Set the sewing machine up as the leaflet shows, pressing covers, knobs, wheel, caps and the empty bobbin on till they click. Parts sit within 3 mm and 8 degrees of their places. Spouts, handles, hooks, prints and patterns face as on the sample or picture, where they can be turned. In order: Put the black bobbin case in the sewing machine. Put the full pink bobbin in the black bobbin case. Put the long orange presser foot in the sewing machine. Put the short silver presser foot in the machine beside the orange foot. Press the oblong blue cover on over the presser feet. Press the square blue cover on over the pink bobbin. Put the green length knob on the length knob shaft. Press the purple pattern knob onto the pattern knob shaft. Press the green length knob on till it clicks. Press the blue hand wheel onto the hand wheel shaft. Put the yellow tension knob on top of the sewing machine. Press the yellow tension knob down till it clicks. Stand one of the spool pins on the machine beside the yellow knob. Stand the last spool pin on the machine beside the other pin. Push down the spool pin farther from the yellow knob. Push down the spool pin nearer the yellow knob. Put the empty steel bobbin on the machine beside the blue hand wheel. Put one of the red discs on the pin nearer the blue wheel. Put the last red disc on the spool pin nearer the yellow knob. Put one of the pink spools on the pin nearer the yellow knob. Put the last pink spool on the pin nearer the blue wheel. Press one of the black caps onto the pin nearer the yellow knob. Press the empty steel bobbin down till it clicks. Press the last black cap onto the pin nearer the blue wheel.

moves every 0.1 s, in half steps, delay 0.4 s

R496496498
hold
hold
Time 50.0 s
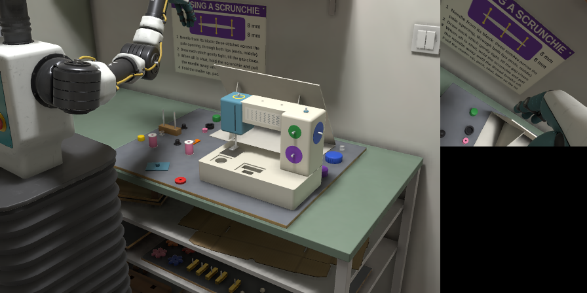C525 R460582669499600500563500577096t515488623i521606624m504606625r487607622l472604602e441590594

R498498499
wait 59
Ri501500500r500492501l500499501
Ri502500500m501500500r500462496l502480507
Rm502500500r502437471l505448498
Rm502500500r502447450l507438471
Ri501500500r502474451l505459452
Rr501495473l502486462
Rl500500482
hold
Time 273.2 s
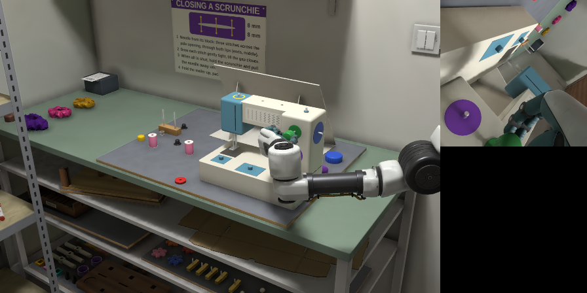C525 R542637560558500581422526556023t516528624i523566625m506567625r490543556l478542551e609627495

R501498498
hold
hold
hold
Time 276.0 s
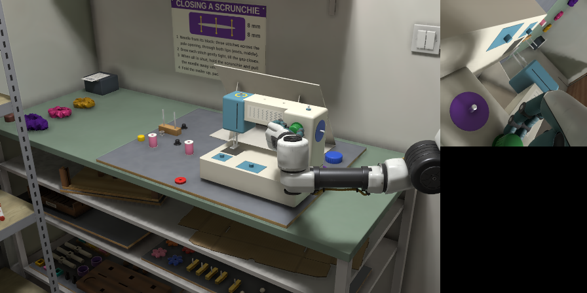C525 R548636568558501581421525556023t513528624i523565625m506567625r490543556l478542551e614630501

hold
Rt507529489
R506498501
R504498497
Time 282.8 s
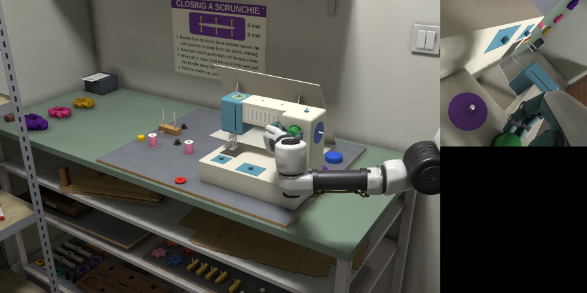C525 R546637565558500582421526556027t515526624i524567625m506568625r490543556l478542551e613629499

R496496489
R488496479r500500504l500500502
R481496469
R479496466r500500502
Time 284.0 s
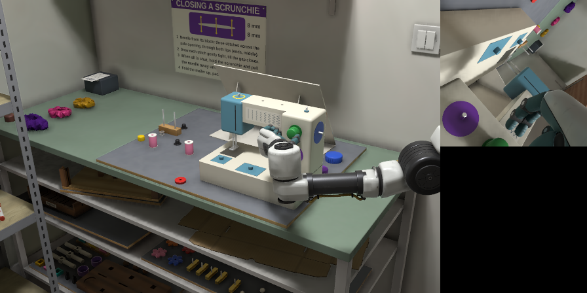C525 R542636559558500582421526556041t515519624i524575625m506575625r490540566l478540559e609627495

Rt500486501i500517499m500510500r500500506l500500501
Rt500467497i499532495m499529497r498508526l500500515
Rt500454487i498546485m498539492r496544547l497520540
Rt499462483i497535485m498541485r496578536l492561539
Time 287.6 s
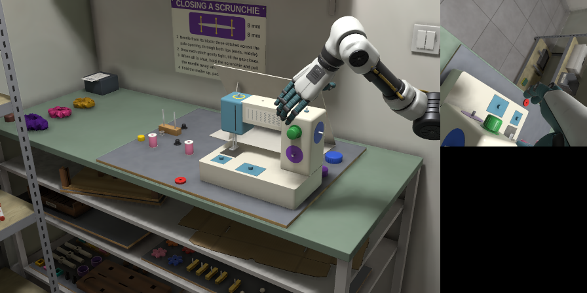C525 R556614563503576565423543453096t515465608i521628608m504629609r487629606l469624585e632615546

R507508528469486501500
R505504518474490503500
R503500508485494504500
hold
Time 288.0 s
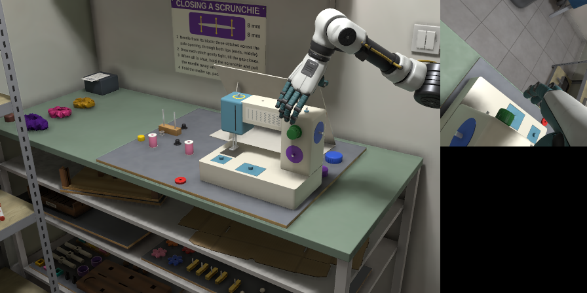C525 R557617572506588547435539434096t515465608i521628608m504629609r487629606l469624585e638600559

hold
hold
hold
hold
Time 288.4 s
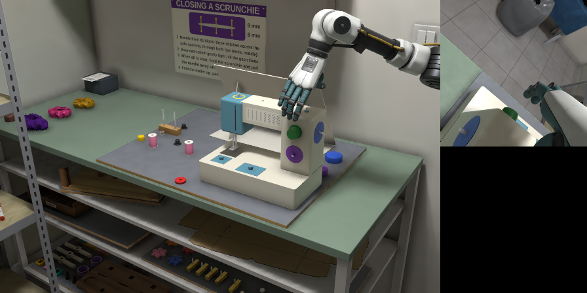C525 R558619576502595531440526424096t515465608i521628608m504629609r487629606l469624585e642591565

R499498497
hold
R499498497
hold
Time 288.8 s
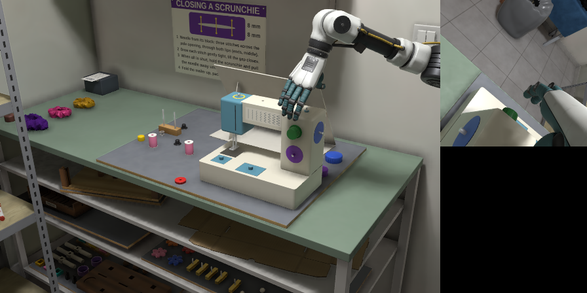C525 R558619576501595531440526424096t515465607i521628608m504629609r487629606l469624585e642591565

hold
hold
hold
hold
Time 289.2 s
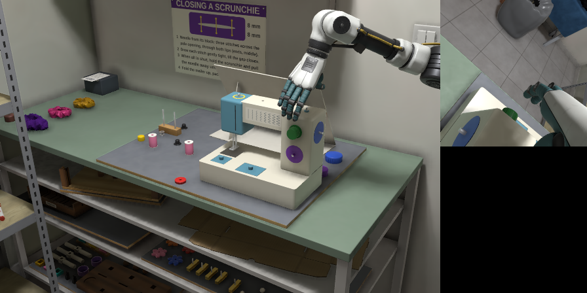C525 R558619576501595531440526424096t515465608i521628608m504629609r487629606l469624585e642592564

hold
R500514500
R496530503
R496540503
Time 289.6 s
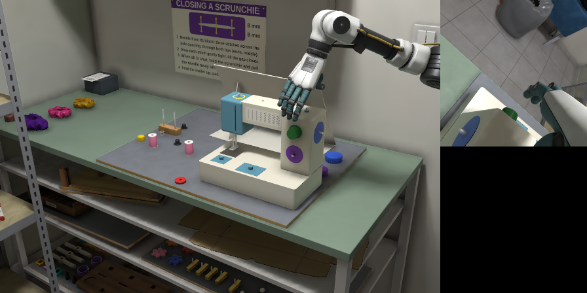C525 R558620576501595531440526424096t515465608i521628608m504629609r487629606l469624585e642592564

R496538503
R496534503500498500500
R497530501
R496526500
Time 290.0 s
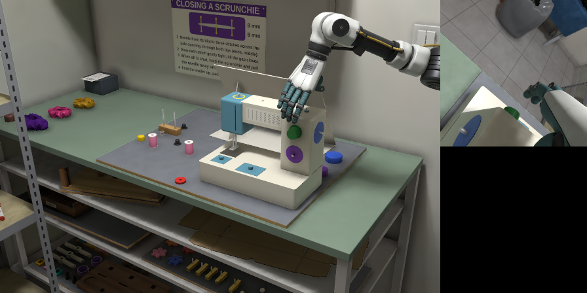C525 R557622577501595531440526424096t515465608i521628608m504629609r487629606l469624585e642593564

R498522499
R498514499
hold
hold
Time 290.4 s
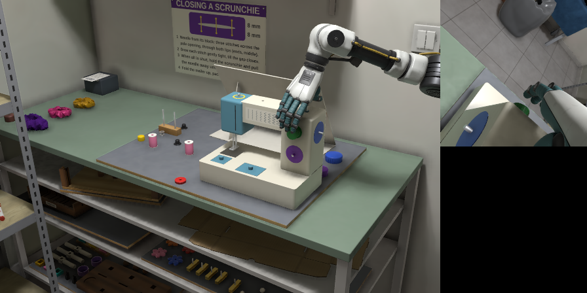C525 R556630578501595531441525423096t515465608i521628608m504629609r487629606l469624585e641597561

Rt500504504i500496504m500495504r500495504l502496504
Rt500505505
Ri500495504m500495504r500495504
Rt500504504i500494505m500496504r500495504l501498502
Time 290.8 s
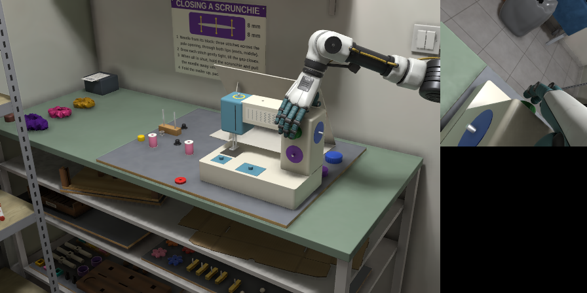C525 R556633578501595531441526423096t516465607i521628608m504629609r487629606l469624585e640599560

Rt500500499i500494505m500496504r500495504
Rt500499498i500495504m500496504r500495504l501499502
Ri500499501m500495504r500495504l500498502
Ri500499500m500494504r500495504l500497503
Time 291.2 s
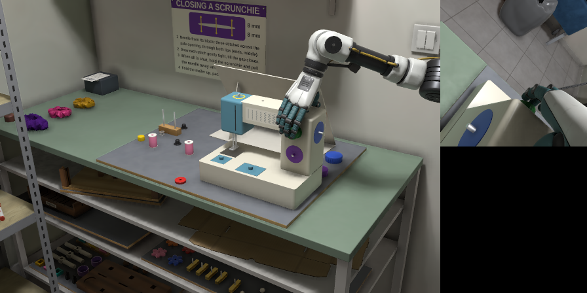C525 R556633578501595531441526423096t515467610i521624612m504624613r488625610l471620589e640599560

Rt499503502i500496502m500498500r500495503l500492507
Rt499506504i500493503m500498500
Ri500494503r500498501
Rm500497501
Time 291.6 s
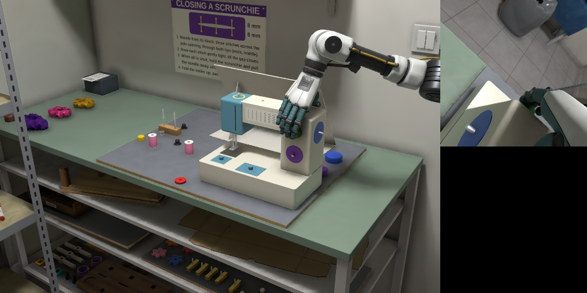C525 R556633578501595531441525423096t516466609i521620616m504620617r488619615l471618591e640599560

Rt500503502m500496501
hold
hold
hold
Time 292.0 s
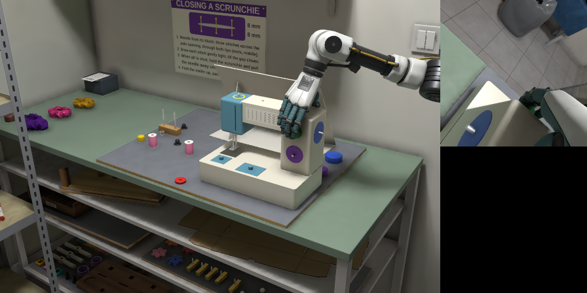C525 R556633578501595531441525423096t515468610i521619616m504620617r488614618l471611598e640599560

hold
hold
Rt500502501
hold
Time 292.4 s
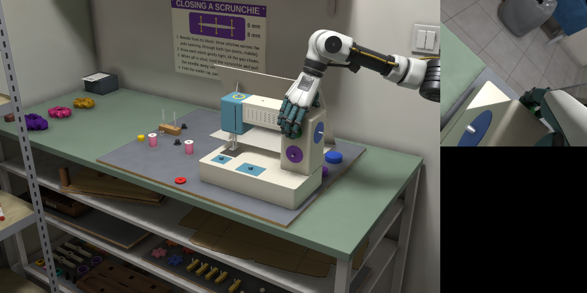C525 R556633578501595531441525423096t515468610i521619616m504620617r488613618l471610598e640599560

hold
hold
hold
Rm499496502
hold
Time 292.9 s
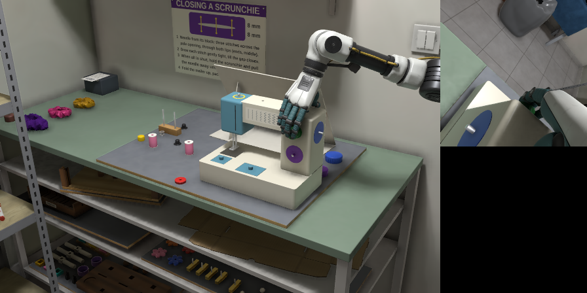C525 R556633578501595531441525423096t515468610i521619616m504620617r488613618l471610598e640599560

Rt500502501
Rm500496501
hold
hold
hold
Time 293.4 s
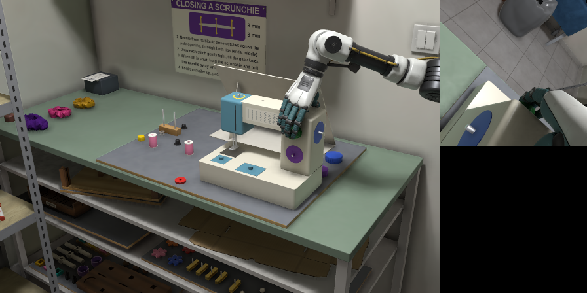C525 R556633578501595531441525423096t515467609i521619616m504619618r488613618l471610598e640599560

hold
Ri499496502
hold
hold
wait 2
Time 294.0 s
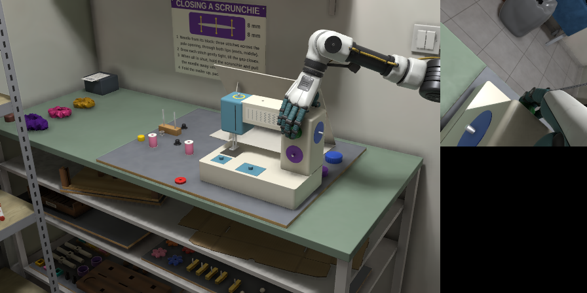C525 R556633578501595531441525423096t515467609i521619616m504619618r488613618l471610598e640599560

hold
hold
hold
Ri500496502
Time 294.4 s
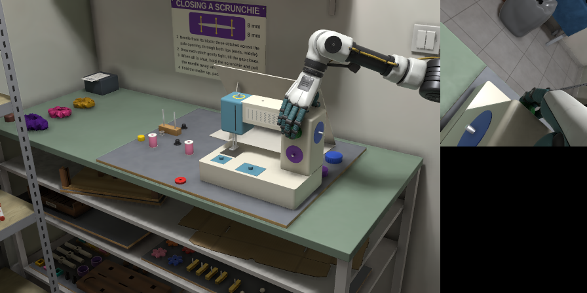C525 R556633578501595531441525423096t515467609i521619616m504619618r488613618l471610598e640599560

hold
hold
hold
hold
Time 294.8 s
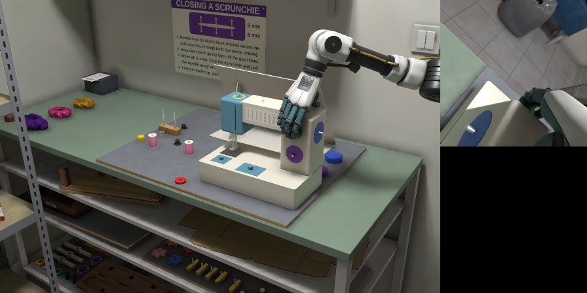C525 R556633578501595531441525423096t515467609i521619616m504619618r488613618l471610598e640599560

hold
hold
hold
hold
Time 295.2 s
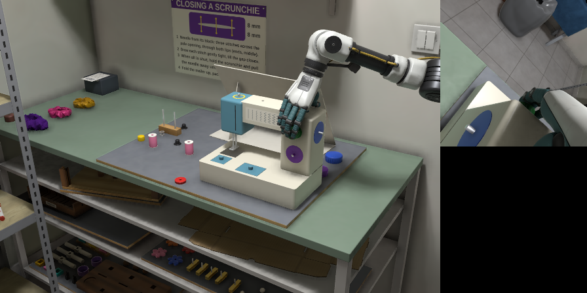C525 R556633578501595531441525423096t515467609i521619616m504619618r488613618l471610598e640599560

hold
hold
hold
hold
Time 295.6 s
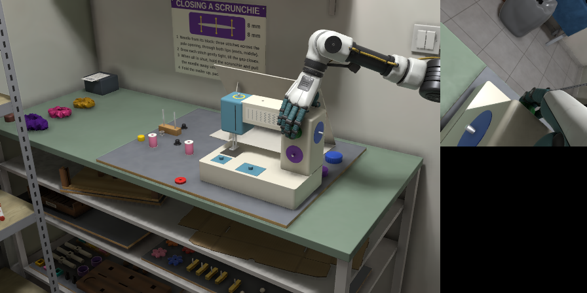C525 R556633578501595531441525423096t515467609i521619616m504619618r488613618l471610598e640599560

hold
hold
hold
hold
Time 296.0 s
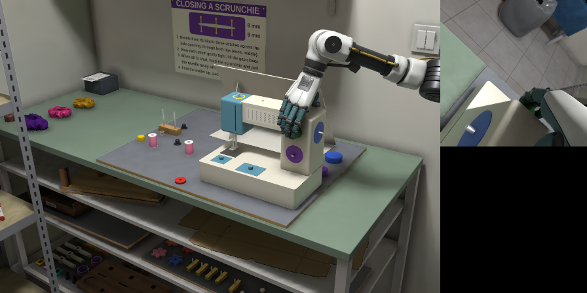C525 R556633578501595531441525423096t515467609i521619616m504619618r488613618l471610598e640599560

hold
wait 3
Ri500497502
hold
hold
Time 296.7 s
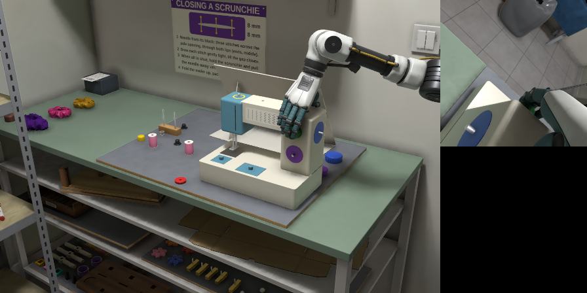C525 R556633578501595531441525423096t515467609i521619616m504619618r488613618l471610598e640599560

hold
hold
hold
hold
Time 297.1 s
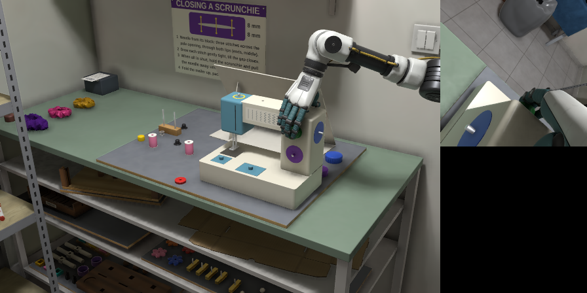C525 R556633578501595531441525423096t515467609i521620616m504619618r488613618l471610598e640599560

hold
hold
hold
hold
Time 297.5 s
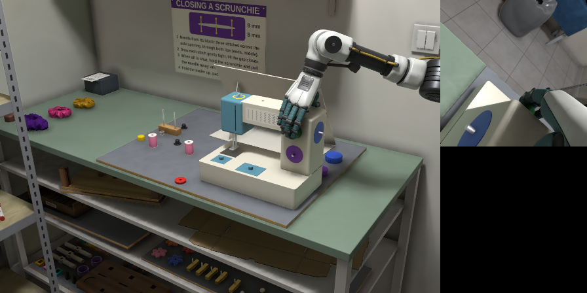C525 R556633578501595531441525423096t515467609i521620616m504619618r488613618l471610598e640599560

hold
hold
hold
hold
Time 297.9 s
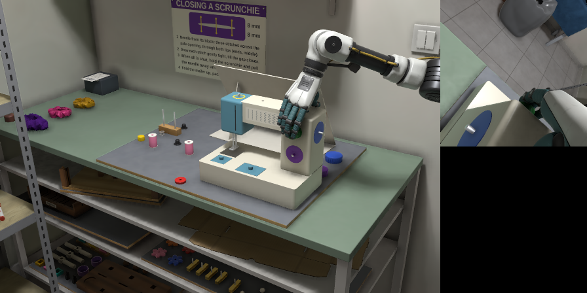C525 R556633578501595531441525423096t515467609i521620616m504619618r488613618l471610598e640599560

hold
hold
hold
hold
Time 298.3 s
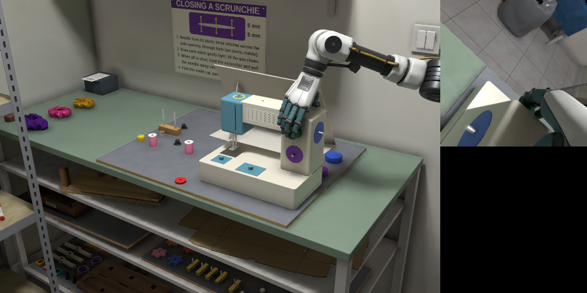C525 R556633578501595531441525423096t515467609i521620616m504619618r488613618l471610598e640599560

hold
hold
hold
hold
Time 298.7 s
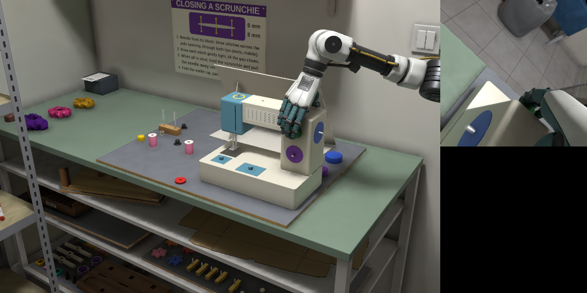C525 R556633578501595531441525423096t515467609i521620616m504619618r488613618l471610598e640599560

hold
hold
hold
hold
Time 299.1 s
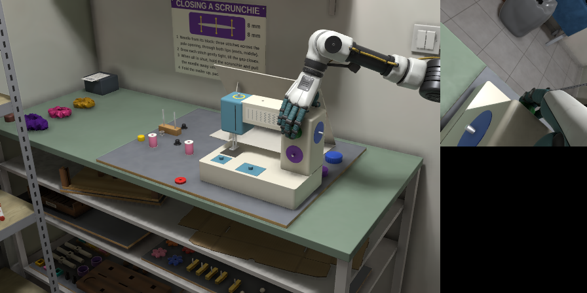C525 R556633578501595531441525423096t515467609i521620616m504619618r488613618l471610598e640599560

hold
hold
hold
hold
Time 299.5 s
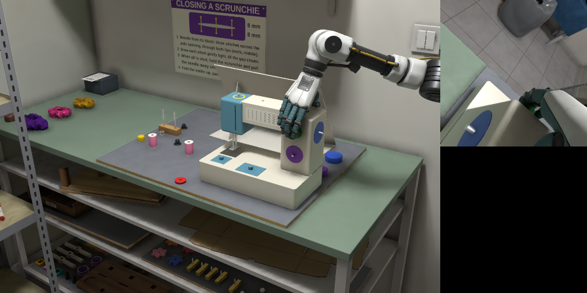C525 R556633578501595531441525423096t515467609i521620616m504619618r488613618l471610598e640599560

hold
hold
hold
hold
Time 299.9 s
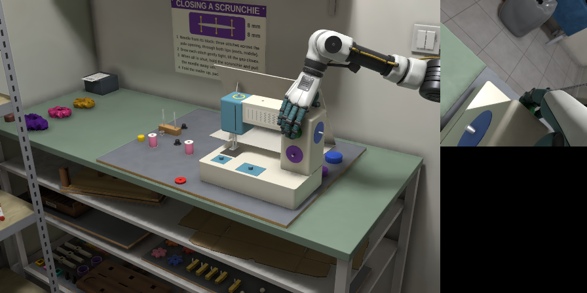C525 R556633578501595531441525423096t515467609i521620616m504619618r488613618l471610598e640599560

hold
hold
hold
hold
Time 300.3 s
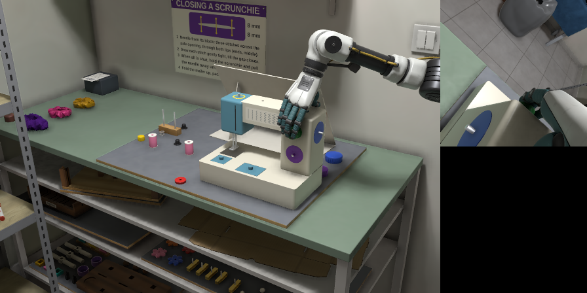C525 R556633578501595531441525423096t515467609i521620616m504619618r488613618l471610598e640599560

hold
hold
hold
hold
hold
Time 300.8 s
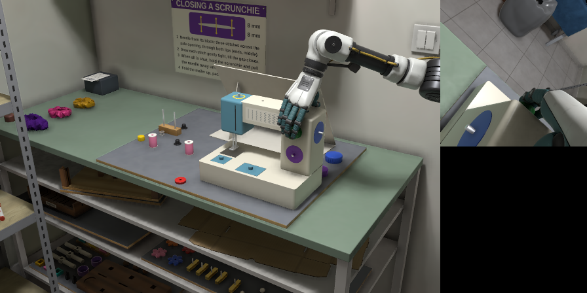C525 R556633578501595531441525423096t515467609i521620616m504619618r488613618l471610598e640599560

hold
hold
hold
hold
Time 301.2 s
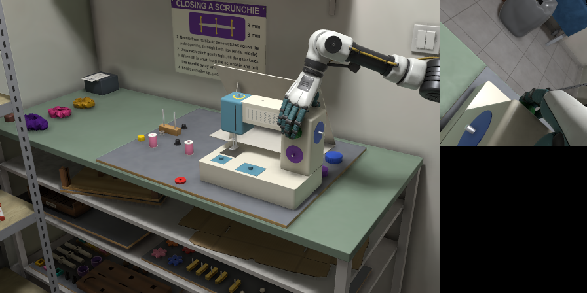C525 R556633578501595531441525423096t515467609i521620616m504619618r488613618l471610598e640599560

hold
hold
hold
hold
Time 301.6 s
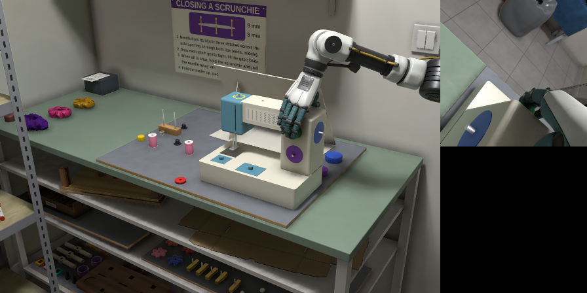C525 R556633578501595531441525423096t515467609i521620616m504619618r488613618l471610598e640599560

hold
hold
hold
hold
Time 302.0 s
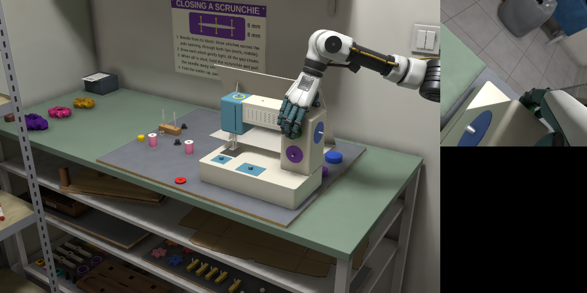C525 R556633578501595531441525423096t515467609i521620616m504619618r488613618l471610598e640599560

hold
hold
hold
hold
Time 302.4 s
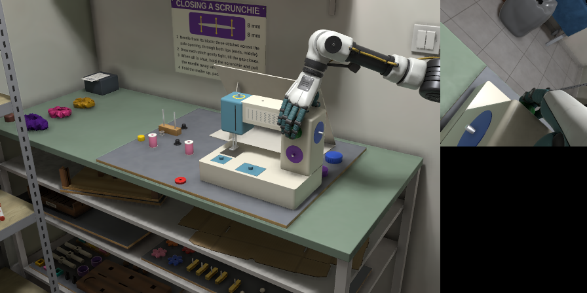C525 R556633578501595531441525423096t515467609i521620616m504619618r488613618l471610598e640599560

Ri499496501
hold
hold
hold
Ri500497502m500497501
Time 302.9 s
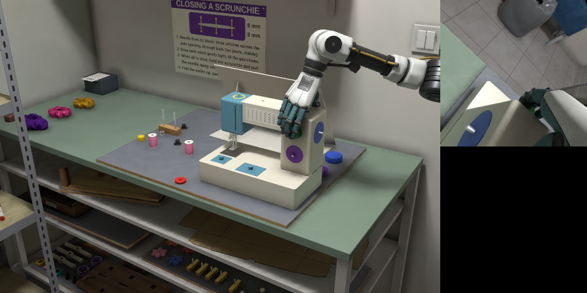C525 R556633578501595531441525423096t515467609i521620616m504619618r488613618l471610598e640599560

Rt500501501i500499501m500499501
Rt500499499i500501499m500501499r500501499l500501499
Rt500497497i500503497m500503497r500503498l500503498
Ri500504496m500504496r500505496l500505496
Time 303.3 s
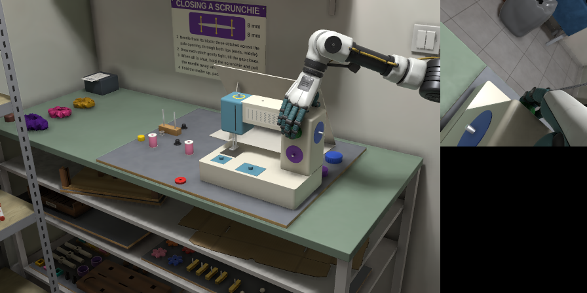C525 R556633578501595531441525423096t515467609i520619616m504619618r488613618l471610598e640599560

hold
hold
Rr500501500
R502496496
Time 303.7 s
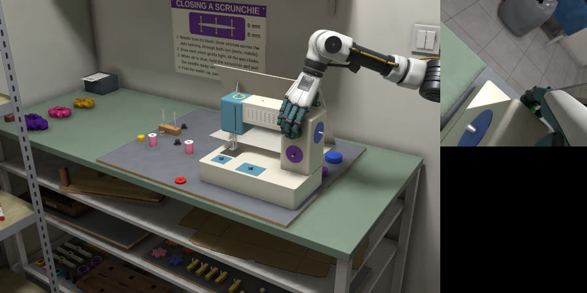C525 R556633578501595531441526423096t515465607i521622614m504622616r488615617l471613596e640599560

R503484495
R505468494
R507452494i500504497m500504497r500504497l500504497
R508446493t500501501m500505496r500507494l498508492
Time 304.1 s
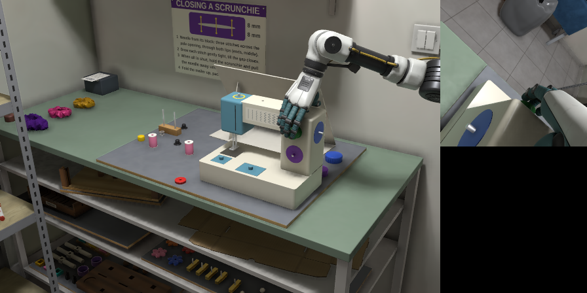C525 R556633578501595531441526423096t515464607i521624612m504624613r488619614l472614595e640599560

R506444496499504502500r500507494
R504448502501508503500r500507494l499506493
R497458516502516505500l499503496
R489470528504524506500
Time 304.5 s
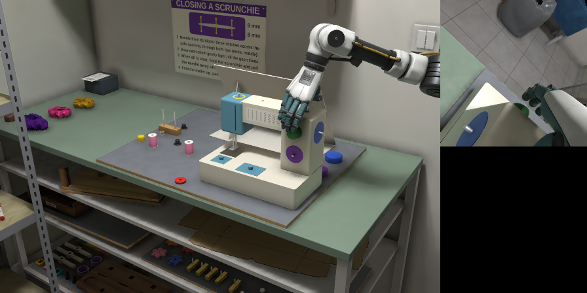C525 R557627577501595531441526423096t515464606i521626610m504627612r488621613l472616593e641596562

R485478537503528508500
R482480538503530508500m500499500l500500501
R486484531503526508500
R490488522502520505500l501500500
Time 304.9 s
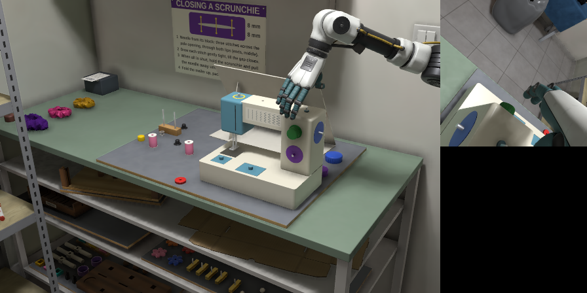C525 R557619579501595532435525428096t515465607i521628609m504629610r488629606l470623585e643591565

R495492511l500501499
Rl500501499
hold
hold
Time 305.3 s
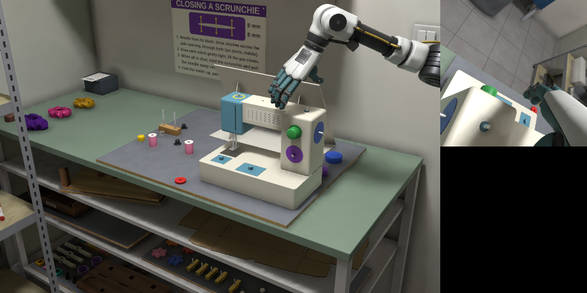C525 R554616586503594533422522441096t515465607i521628609m504629610r488629606l470623585e641590565

hold
hold
Rt500502502i501498502m500500501r500499500
Rt500507507i502492507m501495505r499484506l501494507
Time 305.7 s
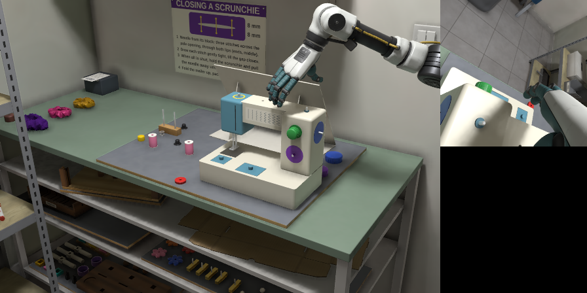C525 R553616587503594533421522443096t515465607i521628609m504628610r488629606l470624584e641591564

Rt501514512i502485512m502487511r500438503l503467520
Rt497519513i502484512m502482513r502417475l507429510
Rt500516509i501486509m501487509r503435456l508424474
Ri501490505m501489506l506451457
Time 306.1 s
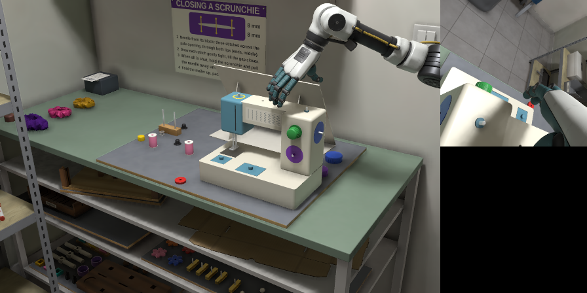C525 R553616587503594533421522443096t515466608i521627610m504628610r488628606l470624585e641591564

Rm500494502r501495483l503485468
hold
Rm500499500r500500498
Rr500500498l500500498
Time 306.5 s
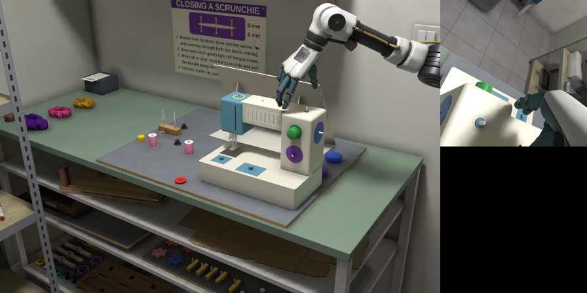C525 R553616587503594533421522443096t514486622i524610623m506611623r489542578l478543583e641591564

R500494500501502503500t499512501i500492501m500491500r500500497l500501496
R497492507500508504500t499516501i500488501m500487500
R493490519502518505500t500514500i500487500m500488500
R489486532500526509500t500512500i500489500m500488500r500500499
